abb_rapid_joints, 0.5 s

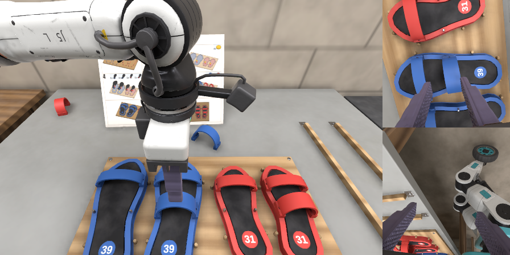R joints 70 114 -77 82 -47 102 -113, 209 -549 103, 7 61 -79, -99 11 0, 103. L joints 106 33 -84 122 -71 96 14, 329 99 134, 0 1 -100, -97 -24 0, 50. Torso joints 279. Base. Camera 151 22 436, 72 20 -66, 26 -96 0
T_ROB_R: MoveAbsJ [70.1,114.3,-77.0,82.0,-46.8,102.0,-112.8], vmax, fine, tool0;
T_ROB_R: g_MoveTo 103.4;
T_ROB_L: MoveAbsJ [105.7,33.4,-84.1,121.5,-71.1,95.7,13.6], vmax, fine, tool0;
T_ROB_L: g_MoveTo 50.1;
Set_torso [278.8];
Set_base [0.0,0.0,0.0];

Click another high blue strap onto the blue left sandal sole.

T_ROB_R: MoveAbsJ [70.1,114.3,-77.0,81.9,-46.8,102.0,-112.9], vmax, fine, tool0;
T_ROB_L: MoveAbsJ [105.6,19.2,-91.1,90.3,-77.8,101.6,-20.2], vmax, fine, tool0;
Set_base [-0.2,0.0,0.0];
